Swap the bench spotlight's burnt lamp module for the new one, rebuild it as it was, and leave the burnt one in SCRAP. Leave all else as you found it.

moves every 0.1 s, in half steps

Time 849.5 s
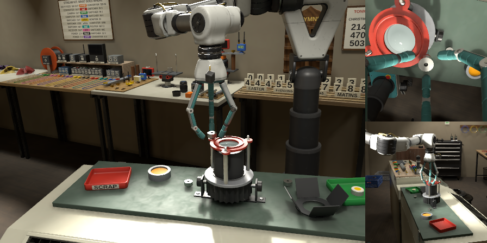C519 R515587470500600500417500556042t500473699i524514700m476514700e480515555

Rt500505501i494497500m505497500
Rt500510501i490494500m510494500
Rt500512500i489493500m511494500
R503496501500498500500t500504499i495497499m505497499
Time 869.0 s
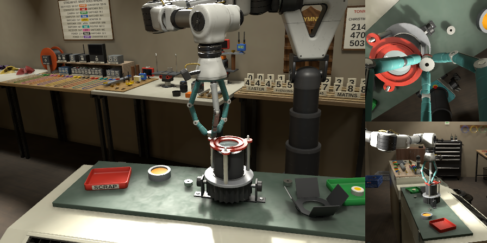C519 R516586469500600500494500600024t500483699i516509699m483509699e480510554

R502498504500646500500t500497500i502502500m498501500
R501498502501648502500e500502500
R501498502501648502500t500499500
R503496501500648500500t500498500i501500500m499501500
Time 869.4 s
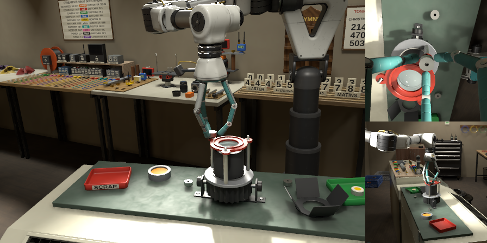C519 R515586469500600500570500572029t500480699i518511699m481510699e480511554

R504496503500648500500t500497501i501500500
R504496503500648500500
R502498504500648500500i501500500e500500500
R503498501500648500500
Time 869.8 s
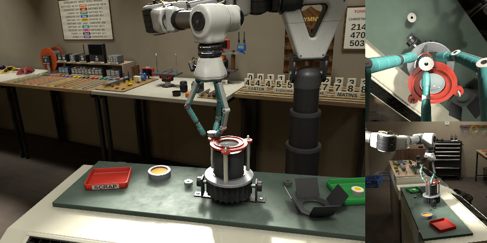C519 R516586470500600500600500496032t500477700i519511699m481511699e480512554

R503498501500648500500i501500500
R503496501500648500500
R502496504500648500500
R504498503500648500500e500500500
